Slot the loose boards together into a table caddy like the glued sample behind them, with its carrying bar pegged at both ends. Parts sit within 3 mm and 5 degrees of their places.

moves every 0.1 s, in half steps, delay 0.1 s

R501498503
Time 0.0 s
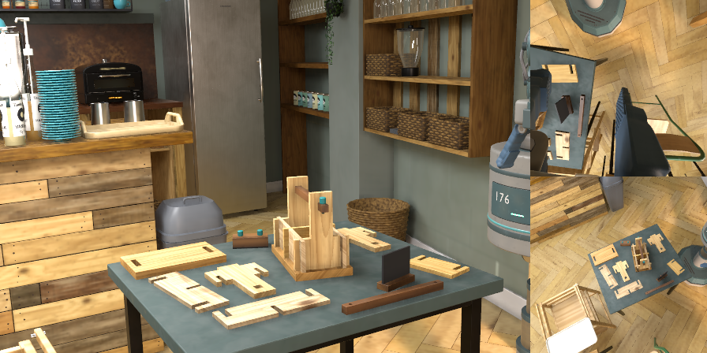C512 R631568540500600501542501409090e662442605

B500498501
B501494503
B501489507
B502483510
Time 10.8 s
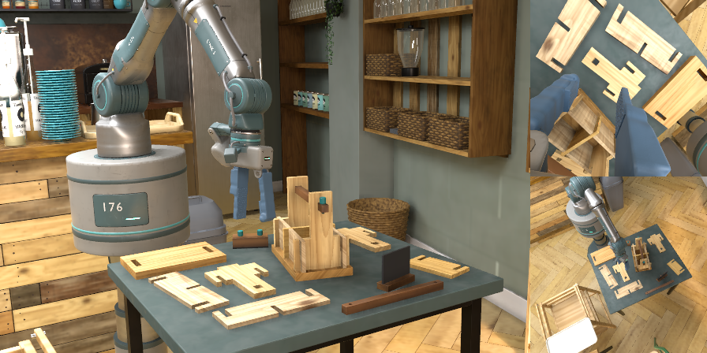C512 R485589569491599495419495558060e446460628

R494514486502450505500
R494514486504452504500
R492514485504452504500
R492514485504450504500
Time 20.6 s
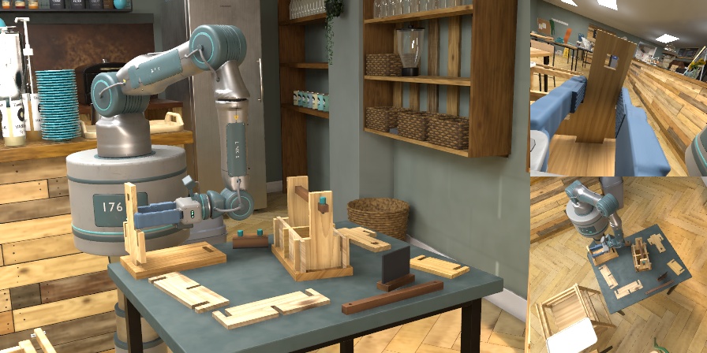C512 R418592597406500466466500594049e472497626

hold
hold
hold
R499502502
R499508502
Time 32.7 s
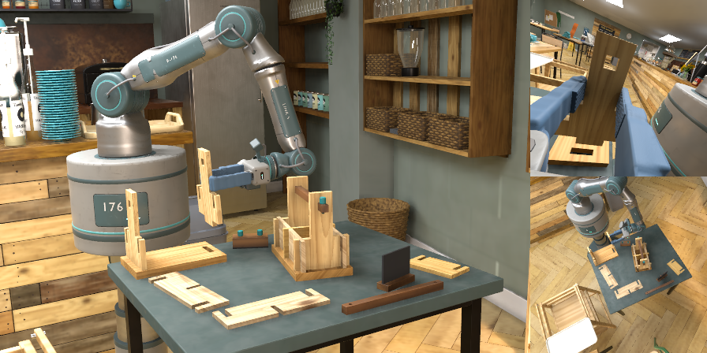C512 R458577619407504463463495593049e485487656

R495550502496498500500
R496528503
R497514501
hold
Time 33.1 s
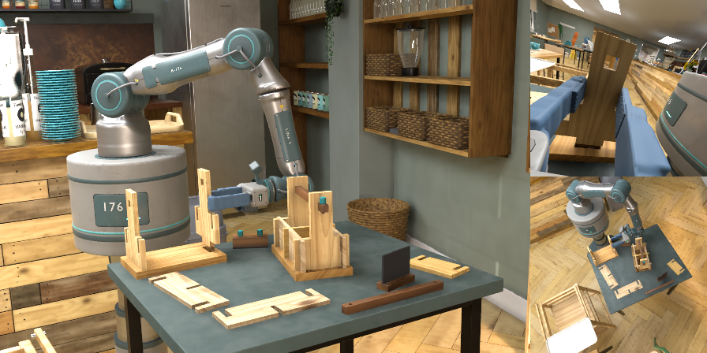C512 R457589618408500462462500592049e489499655

hold
hold
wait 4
R497500501498500499500
R496504500
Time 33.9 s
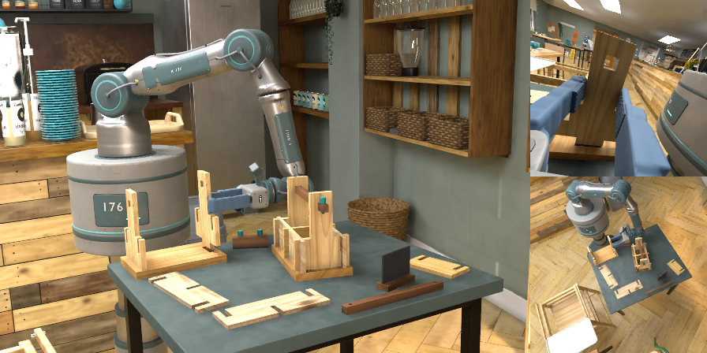C512 R457589618408500462462500592049e489499655

R496508500
R497510501
R499508502
R499504502
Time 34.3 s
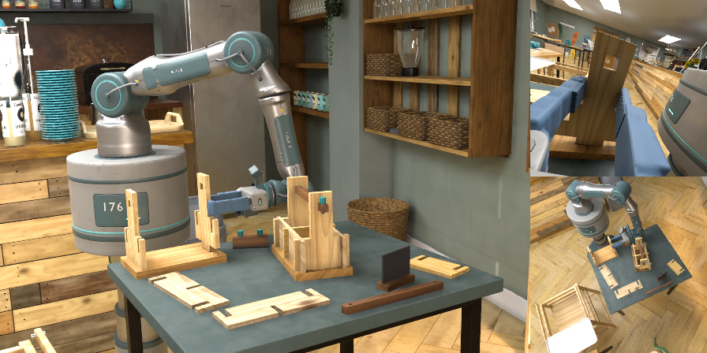C512 R457591618408500462462500592049e489501654

hold
hold
R497498501
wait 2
R499502502499500502500
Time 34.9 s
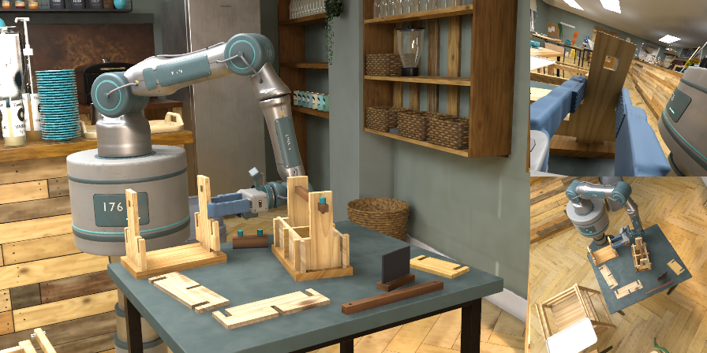C512 R457592618408500462462500592049e489502654

R500508500501500503500
R500512500501498503500
R499510502
R499506502
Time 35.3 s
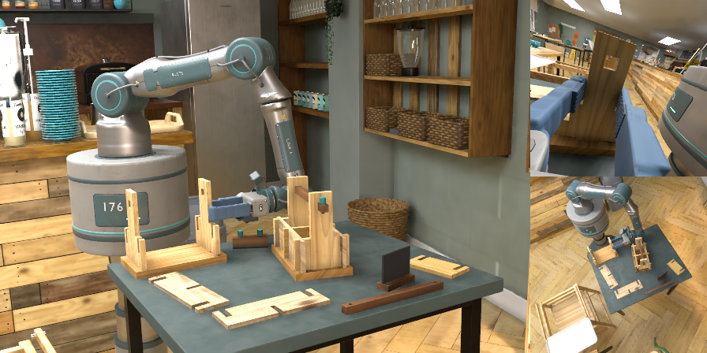C512 R457595618408499461461499592049e490504654

R499504502500500500500
hold
hold
R496502503
R496500503501500498513
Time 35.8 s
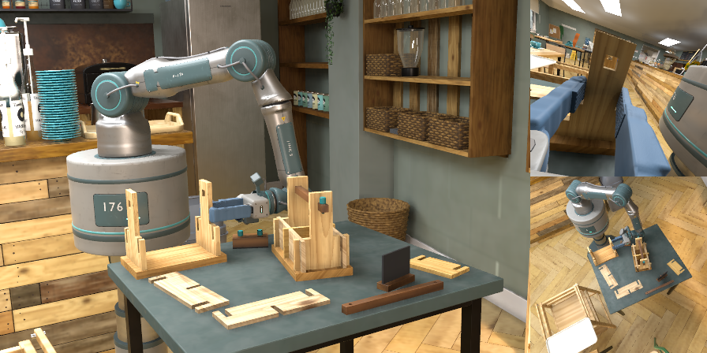C512 R457595618408498461461499592049e490506654

hold
hold
hold
hold
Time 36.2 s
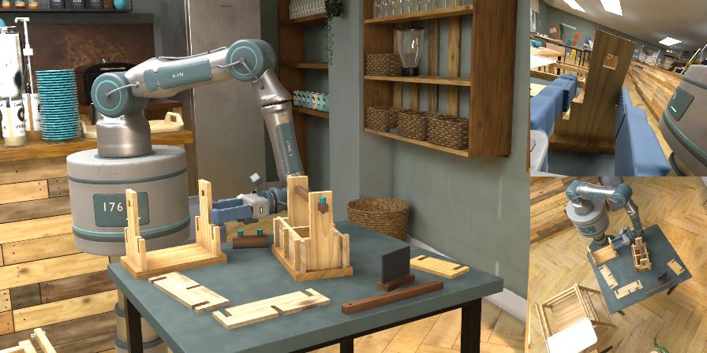C512 R457595618408499461461499592062e490505654

R502494505
R507490508
R523482516
R537470521500502500510
R537446521501504498500
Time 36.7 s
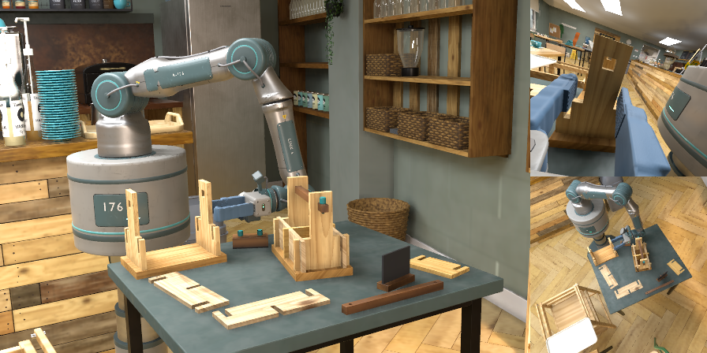C512 R460594619408499461461499592062e491504656

R525426513502504496517
R506408505504508493500
R491404500505512489500
R480418495508518484500
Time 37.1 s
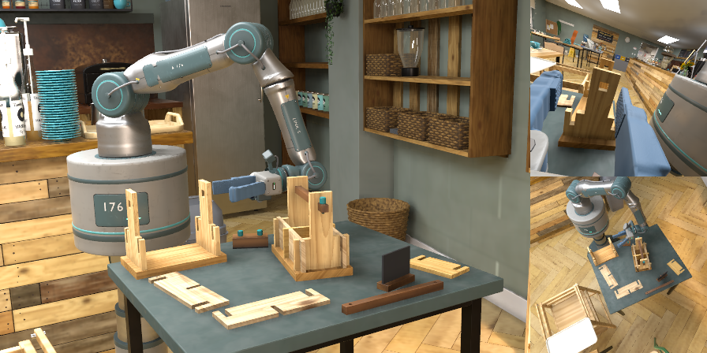C512 R466580622407502464464499593079e488492659

R476440495508522479500
R477460493510526476500
R479472492509528473500
R484482492507528472500
